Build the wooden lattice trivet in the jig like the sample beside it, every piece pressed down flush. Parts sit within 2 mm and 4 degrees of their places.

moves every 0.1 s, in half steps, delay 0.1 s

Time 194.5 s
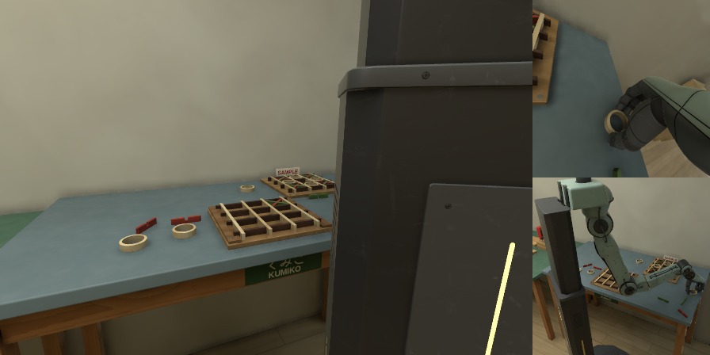C513 R615563497500600500528500596049t519521649i531589650m508589650r487548578e575523391

Rr500500497
Rm500497500r500500497
Rr500501497
hold
hold
R500490500t501506499r499501499
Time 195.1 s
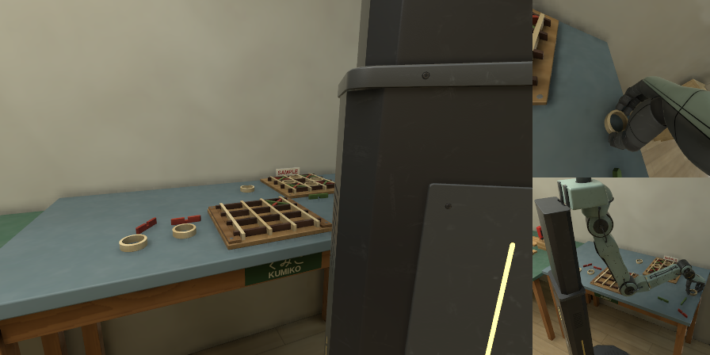C513 R615563497500600500528500596048t519522649i531589650m508589650r487549572e575523391

R499478498
R494462499
R487452497500498500500
R469448494500492500500
R451450490498488501500
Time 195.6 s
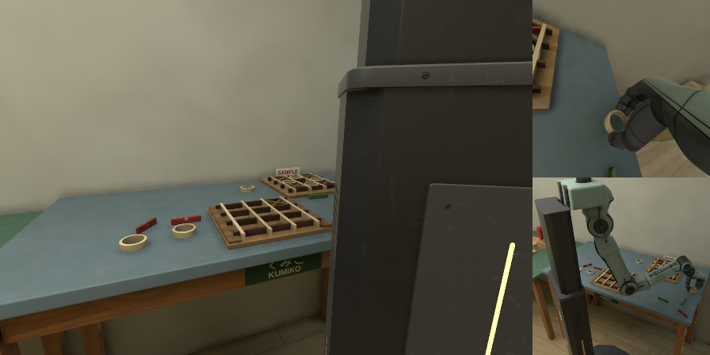C513 R614556496500600500527500596048t520522648i531589650m508589650r486550572e575523391

R433462487498486501500
R422476483500484500500
R428490484500484500500
R443496487498488501500
R465500492498492501500
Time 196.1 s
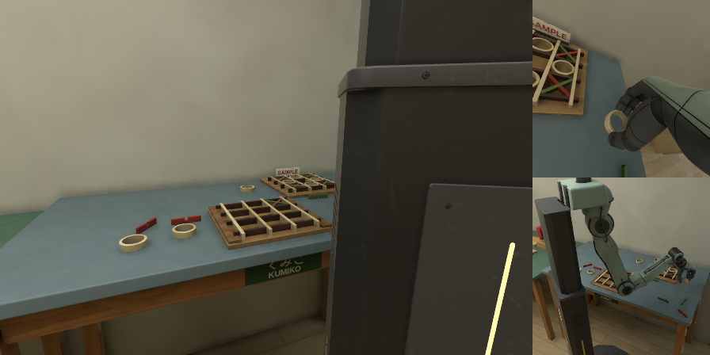C513 R597547492501600501514499599048t520522648i531589650m508589650r486550572e570525388

R482502497
hold
hold
hold
B499500502
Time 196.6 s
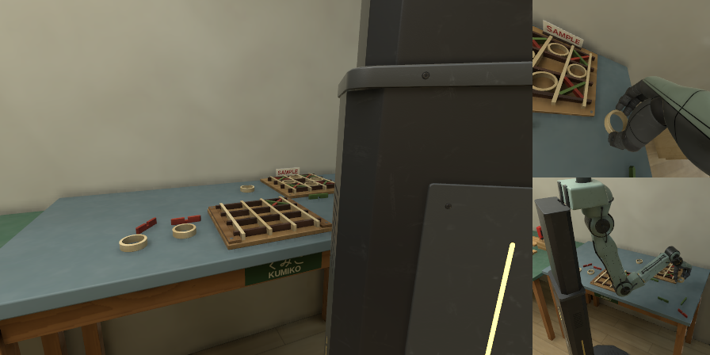C513 R592547491500600500511500599048t520522648i531589650m508589650r486550572e568525386

B497500508
B493500517
R499498498 B489500527
R496498498 B486500535
B483499542
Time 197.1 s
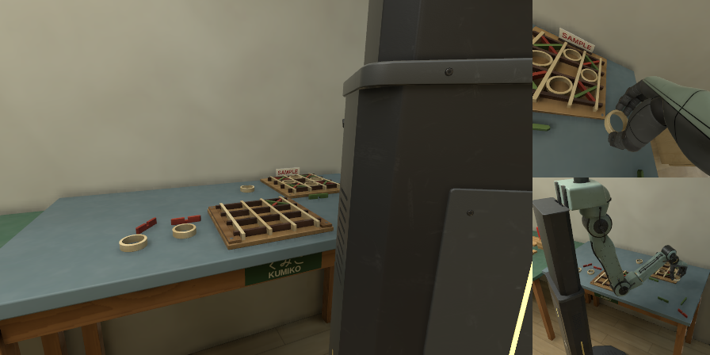C513 R582547489500600500505500600048t520522648i531589650m508589650r486550572e566525384

B480499548
B477499553
R499498498 B476499558
R499498498 B474499563
B474498564
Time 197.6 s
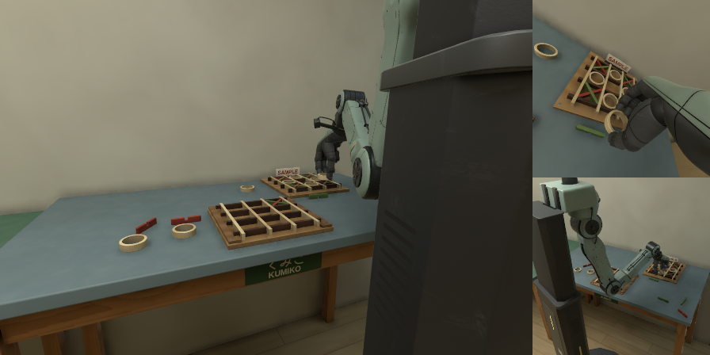C513 R550547479500600500485500599048t520522648i531589650m508589650r486550572e557525374

B473498565
B473498563
B474498561
B476498559
B477499555
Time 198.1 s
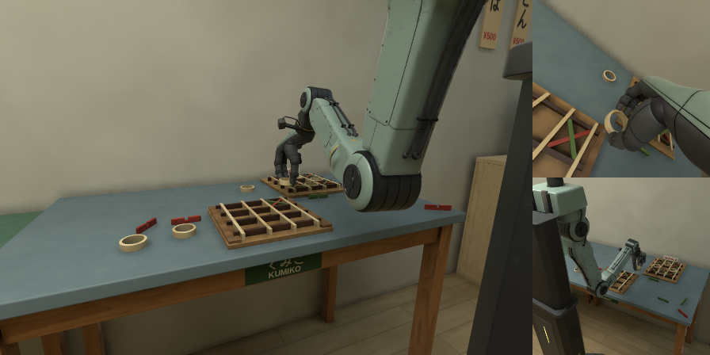C513 R516547459500600500461500592048t520522648i531589650m508589650r486550572e548525358

B479499549
B481499545
B484499538
R501500502 B488499529
B492499521
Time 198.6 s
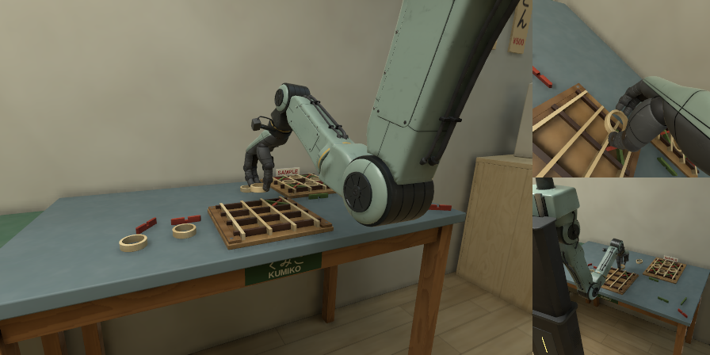C513 R496547440500600500446500584048t520522648i531589650m508589650r486550572e544525345

B495500513
R503502503498500501500
hold
hold
hold
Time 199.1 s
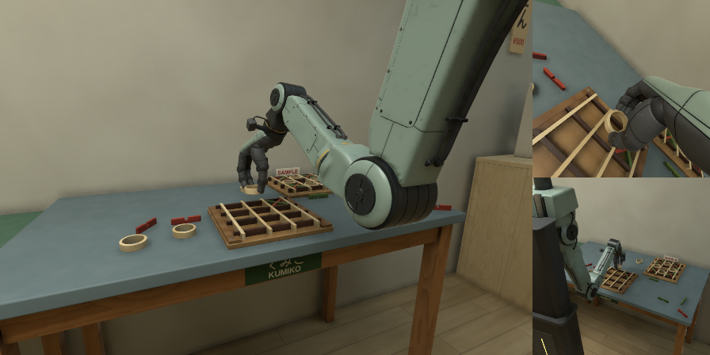C513 R493547436500600500443500582048t520522648i531589650m508589650r486550572e544525342

hold
R503506500498500501500
R506516501495502504500
R510528502491502505500
R511534501491502505500
R508526501494502502500
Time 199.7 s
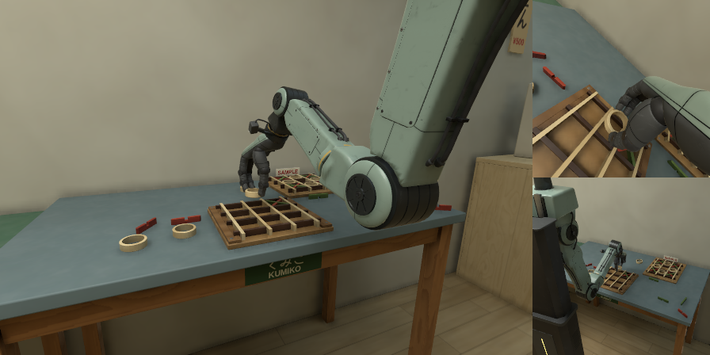C513 R494551436498600496444502583048t520522648i531589650m508589650r486550572e545525342

R503514500
R500504500
R500502500
hold
R500500500498500501500
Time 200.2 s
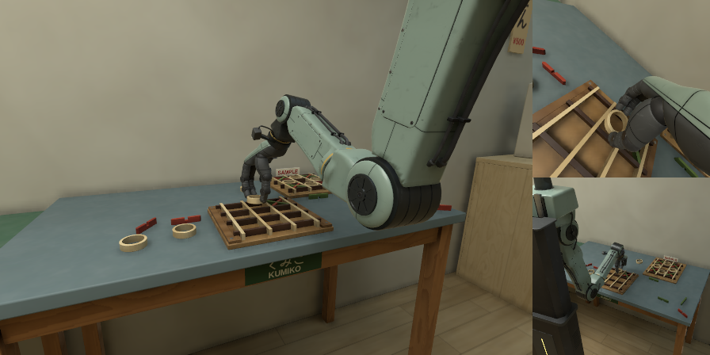C513 R495554437497600493444504583048t520522648i531589650m508589650r486550572e545525342

hold
hold
R500504500503500500500
R500508500
R502508499501500502500
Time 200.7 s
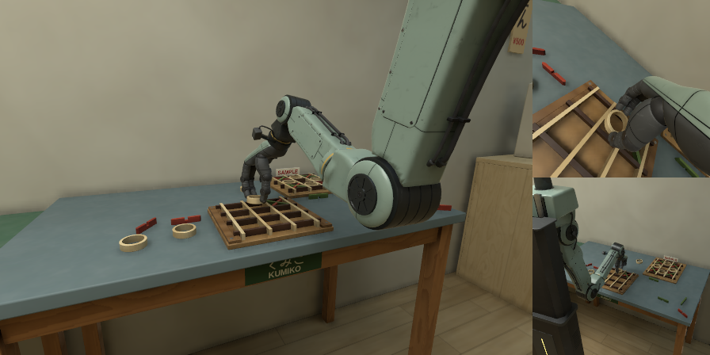C513 R495555437496600493444503583048t520522648i531589650m508589650r486550572e545525342

R500508500
R501506504
R502504506502500499500
R501502504506500498500
R499502498510500497500
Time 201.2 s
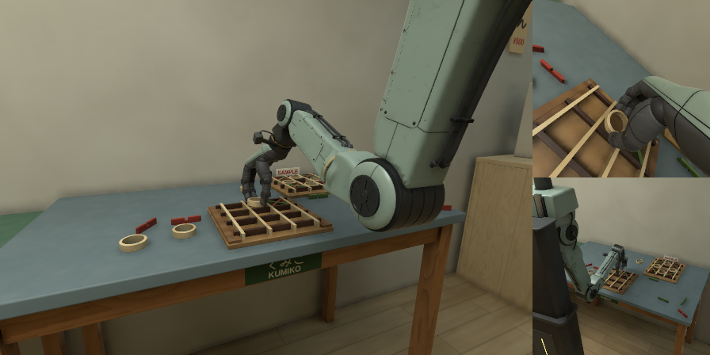C513 R495557437496600494444502583048t520522648i531589650m508589650r486550572e546525341

R498502494512500496500
R498502494509500495500
R497502497
hold
hold
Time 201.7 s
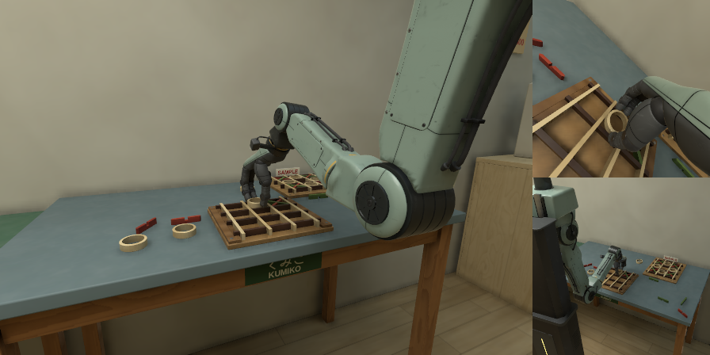C513 R495557437499600502444498583048t520522648i531589650m508589650r486550572e546526337

hold
hold
R500502500t500503500i500498500m500499500
Rt499500500i500499500m500499500
Rt500499500i500501500m500501500
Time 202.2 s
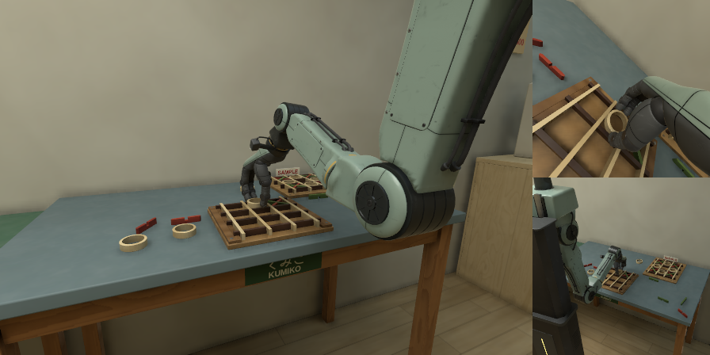C513 R495557437499600502444498583048t520522648i531589650m508589650r486550572e546526337

R500500500
R502498499t500499500i500502500m500502500
Rt500498500
R500498500t500495500i500504500m500504500
Rt500497500i500505500m500505500r500499503
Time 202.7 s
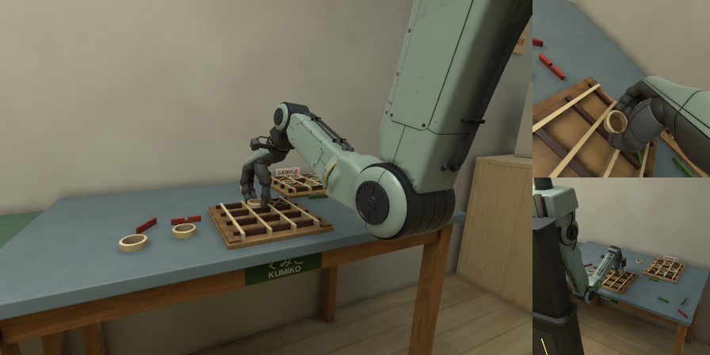C513 R495557437499600502444498583052t519520649i531591650m508591650r486550572e546526337

Ri500503500r500499505
Rr501499506
Rr501499505
R495496507499500498500
R492494512497500497500
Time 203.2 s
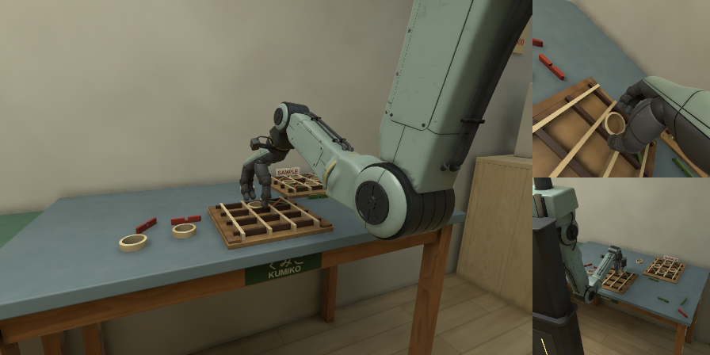C513 R495557437499600502444498583060t519517649i531595650m508596650r487549578e546526337

R488496514
R488502514
R493508511
R498510504500500500500
R502508499
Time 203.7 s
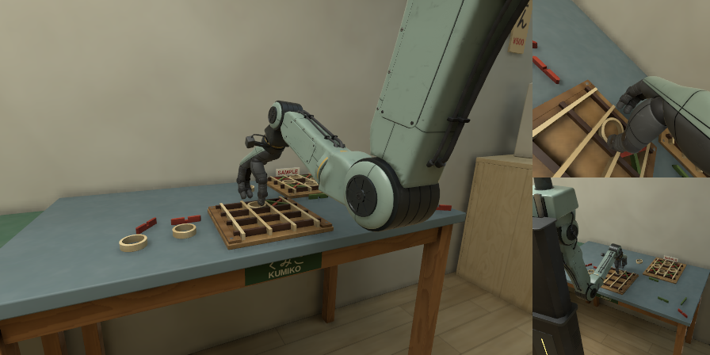C513 R492557440500600501444500583060t519517649i531595650m508596650r487548579e544525341

hold
hold
hold
R500496500t500503500i500496499m500496499
R499486498t500507500i500492499m500492499
R495474497500498500500t500510500i500490500m500490500
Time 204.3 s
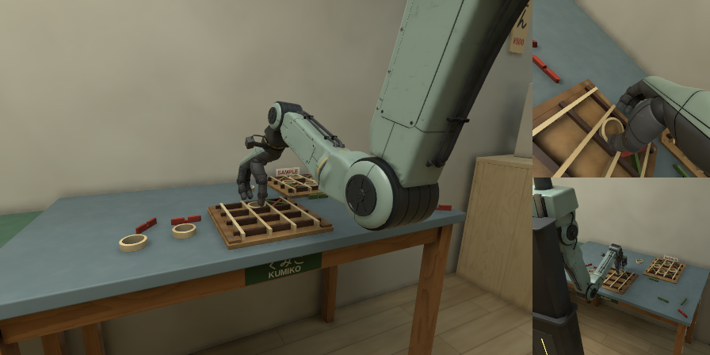C513 R492557440500600500444500583056t519518648i531593650m508593650r487548579e544525342

R487468493500496500500t500511500i500489500m500489500
R463468483500488500500t500510500i500489500m500489500
R440474474500480500500t500509500i500495500m500495500
R420486464500474500500t500502500i500495500m500495500
R407496457498470501500t500503500
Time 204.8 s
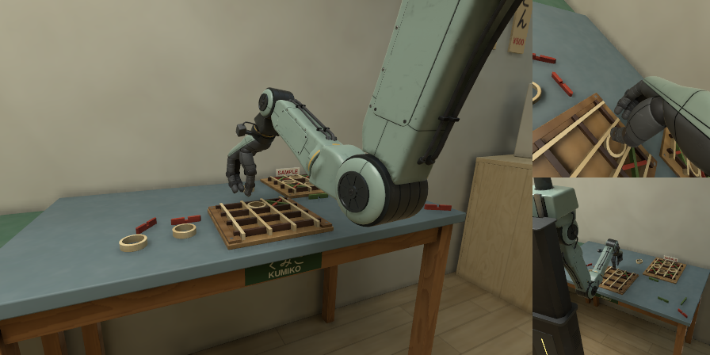C513 R482549435500600501435500576027t519533649i531579650m508579650r487548579e542524344

R400500455498468501500t500501500i499499500m500499500
R400500455500468500500t500505499i499498499m500498499r500500498
R400500455500468500500t500502500i500499500m500499500r500500501
R400500455500468503500t500502500i500499500m500499500r499500500
R400500455500466503500t500503500i500498500m500499500r500501498
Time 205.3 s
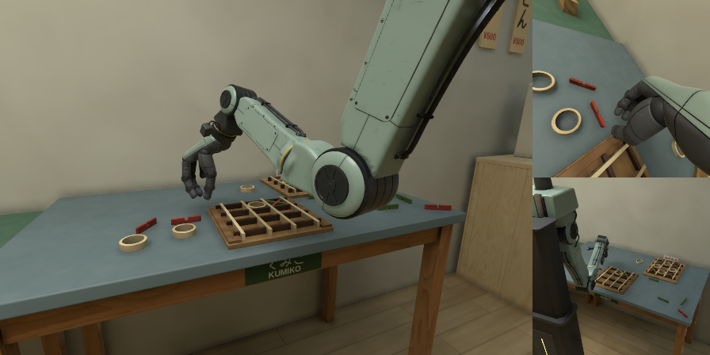C513 R455549422501600501415501553020t520536648i531576650m508576649r487548579e533522346

R400502455498468501500t500499500i500501500m500500501r500500501
R404510457498470501500t500499500
R413522462500472503500m500501500
R436530472500478503500
R461534483500486503500
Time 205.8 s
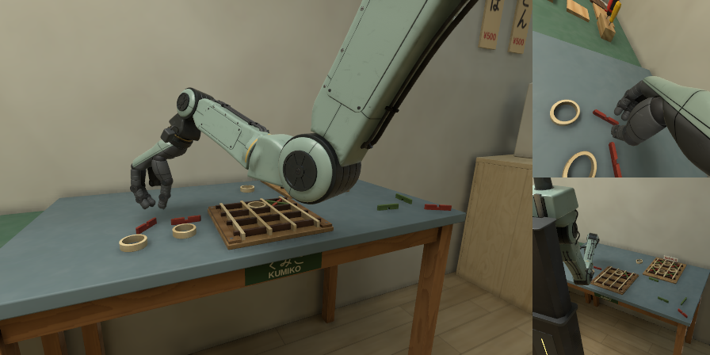C513 R430553410501600500404501527021t520536648i531576650m508576650r487548580e521518350

R480530491
R493522498
R500512500500500500500
hold
hold
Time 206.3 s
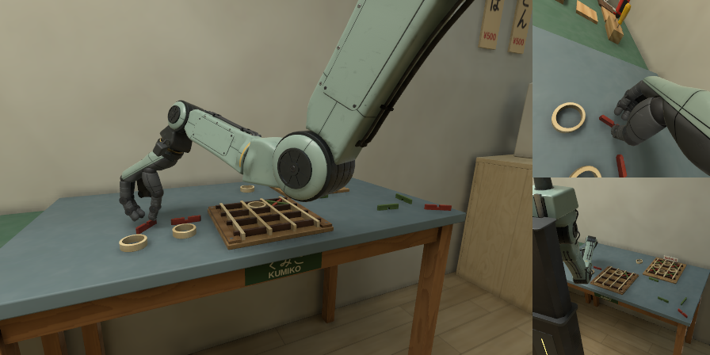C513 R426559409500600500403500523021t520536648i531577650m508577650r487548580e519517350

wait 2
R501512502t500503500i500497500m500497500
R501524502t500504500i500496500m500495500
R500524500t500504500i500496500
R500518500t500504500i500496500m500495500
Rt500503500i500496500m500495500
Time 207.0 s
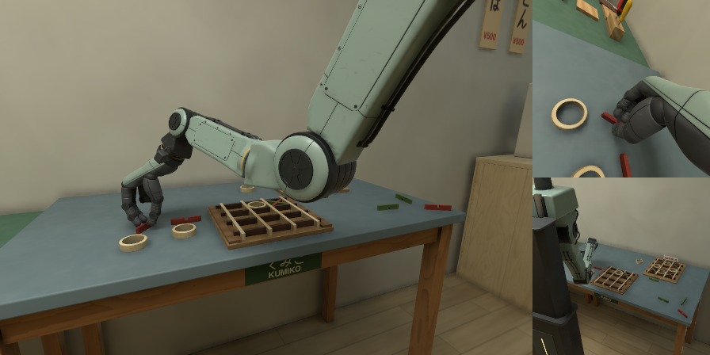C513 R426563409500600500403500523013t520540648i531573650m508572650r487548580e519517350

R500502500t500503500i500495500m500495500
Rt500504500i500495500m500495500
Ri500495500m500495500
Rt500501500i500499500m500499500
Rt500505498i499498499m500499498r500500497
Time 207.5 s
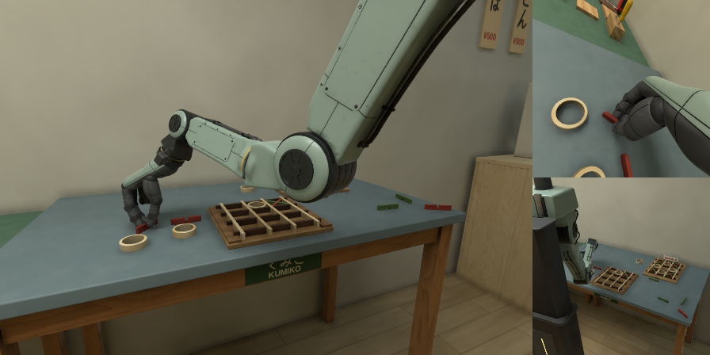C513 R426563409500600500403500523004t520543649i531567650m508566651r487548580e519517350

Ri499499499r500500496
Rt500507498i499497499m500496499
R500498500r500500496
R500490500t501505499i500496499
R502480499r500500497
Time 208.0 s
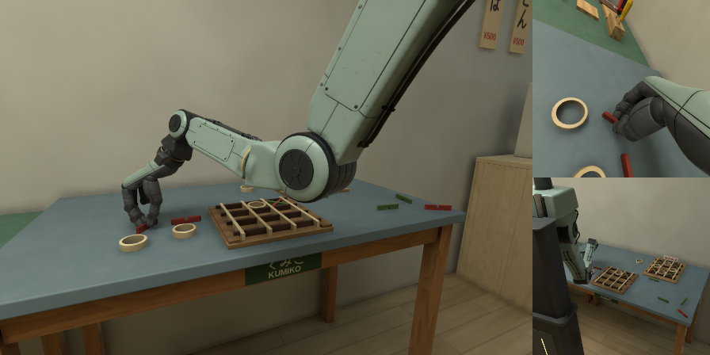C513 R426563409500600500403500523004t520544649i530567650m509566650r487548575e519517350

R507466499r500501498
R517456499
R542452495498502501500i499498499r500501498
R569456490497504500500
R594470489496506501500
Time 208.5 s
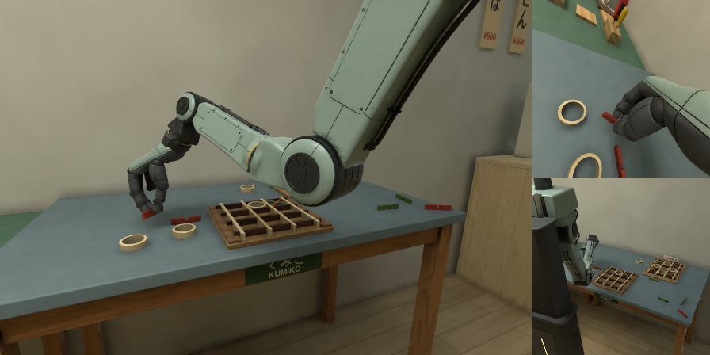C513 R432553408500600500403500524004t520543649i531567650m509565650r487550572e522518349

R610484486496506501500
R618496484494506499500
R618500484494506499500
R620502486494508499500
R620502486494508499500
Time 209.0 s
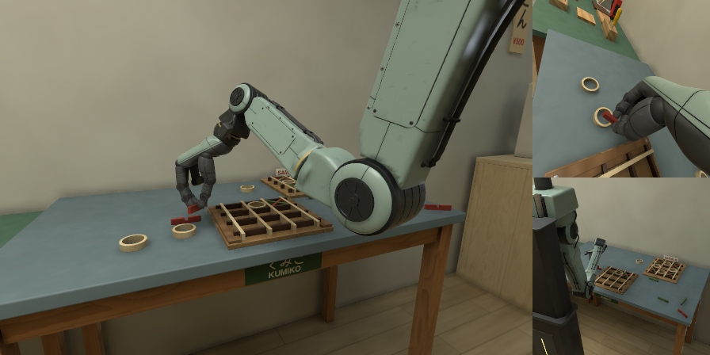C513 R463549404498600496405499530004t520543649i531567650m509565650r487550571e539525339

R613506484494506499500
R602510487496504498500
R578516491496504498500
R552522494
R526522497
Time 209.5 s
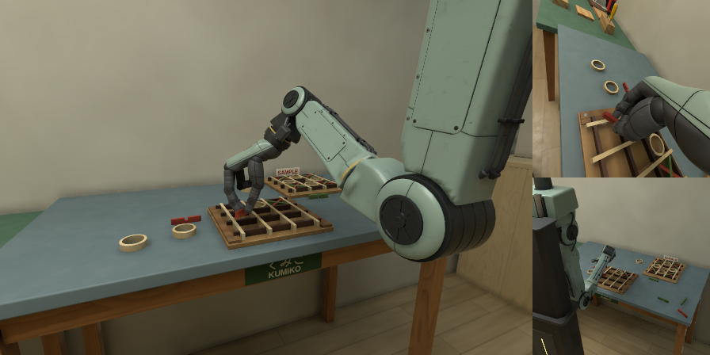C513 R489552401496600493406499535004t520543649i531567650m509565650r487550571e550528327

R509516498
R502508499
hold
hold
R500504500503500500500
R500506500506498501500
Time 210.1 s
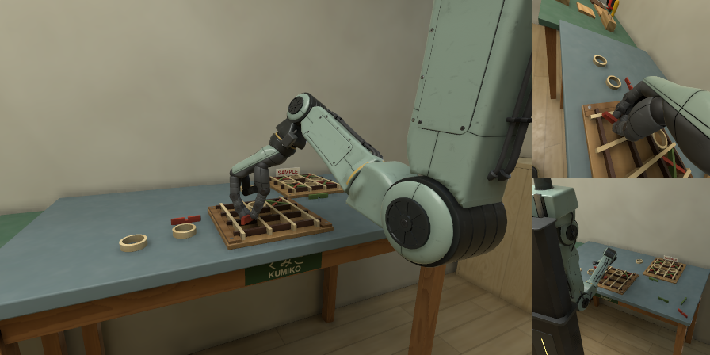C513 R491555401497600492406500535004t520543649i531567650m509565650r487550571e552528324

R499508498506498501500
R500508500
R503506503
R503504507
R501504504504500499500
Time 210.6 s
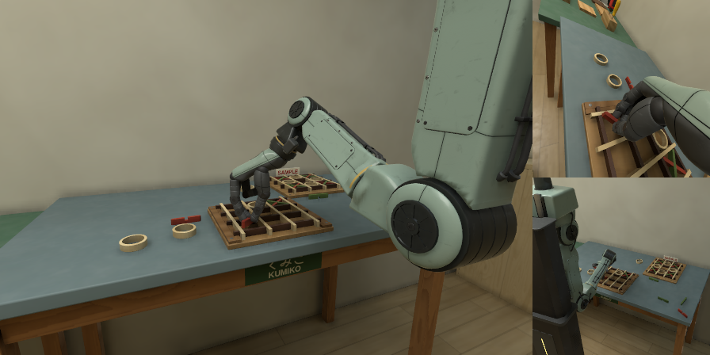C513 R491556401497600496406499534004t520543649i531567650m509565650r487550571e552528322

R499506498510500497500
R498510494511500494500
R498512494507500497500
R499508498
R500504500i500498500m499496498
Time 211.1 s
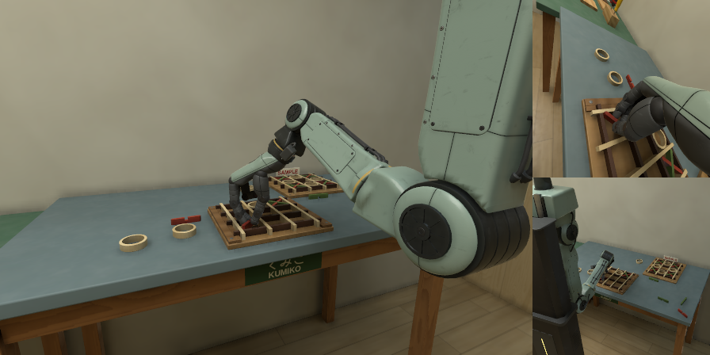C513 R491559401500600502406499534004t520543649i531567650m509565650r487550571e553528319

hold
hold
Rt500505499m500497499
R500502500t500502500i500499500m500499500
Rt500499500i500501500m500501500
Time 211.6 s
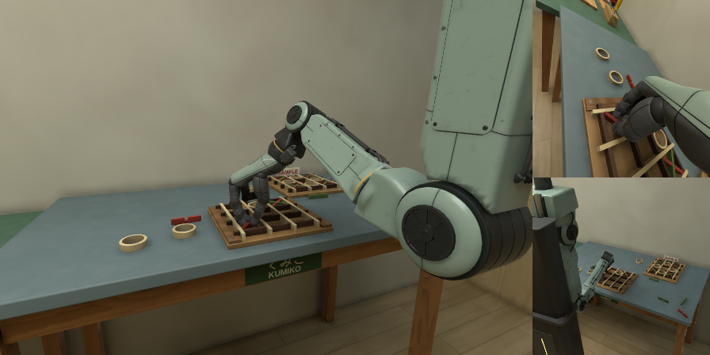C513 R491559401499600503406499534004t520543649i531567651m508565650r487550571e554528319

R500498500
Ri500502500m500501500
R500496500t500499500m500501500
Rt500497500i500503500m500503500
Rt500495500i500505500m500507500r500499503
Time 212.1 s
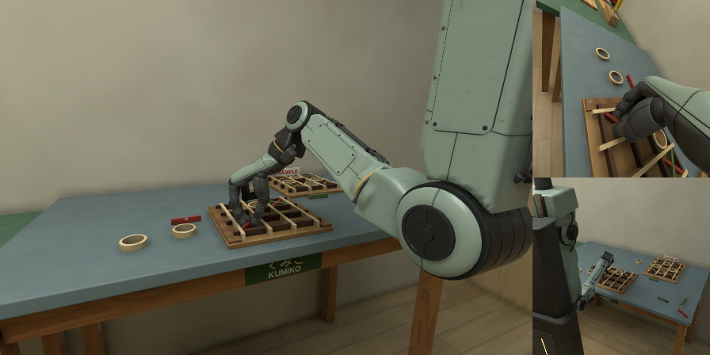C513 R491559401499600502406499534007t520542649i531569651m508567651r487550571e554528319

Rt500497500r500499505
Rt500500499i500503500m500504500r500499506
Rt500501500i500502500r500500505
R500492500497500500500
R498486501496500498500m500500499r500500502
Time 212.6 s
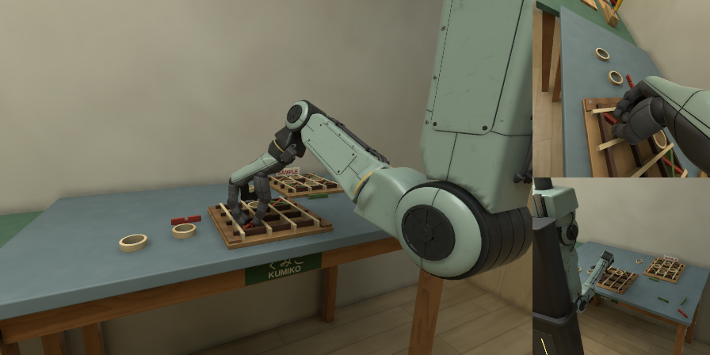C513 R491559401499600502406499534015t520539648i531572650m508573650r487548577e554528319

R491488505
R483492508r500500501
R481498508
R481502508
R487506506
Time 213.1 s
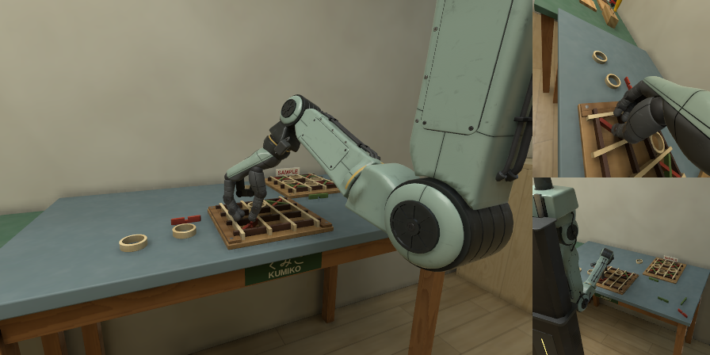C513 R488556402500600501406500534015t520539649i531574650m508573649r487549579e552528323

R496510501
R500508500
hold
hold
R502498499t500497500i500503500m500503501
